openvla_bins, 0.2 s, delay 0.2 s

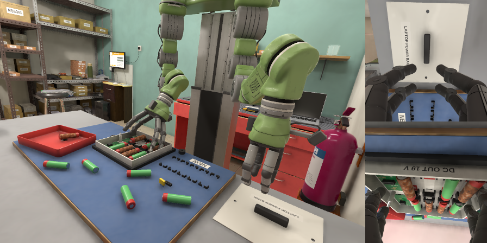R -149 59 679, -50 85 -18, 77 35 -53, 126, tips 18 -74 147, 18 84 142, -18 74 146, -18 -74 146. L 173 128 418, -9 95 29, -61 18 -77, 31, tips 19 24 147, 18 -24 147, -18 -24 146, -18 24 146. Base. Camera 314, 9 -96 -28

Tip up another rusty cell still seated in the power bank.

128 127 127 128 128 128 252 128 128 128 128 128 128 128 128 128 128 128 128 128 128 128 128 128 128 63 128 128 128 128 128 128 128 128 128 128 128 128 128 128 128
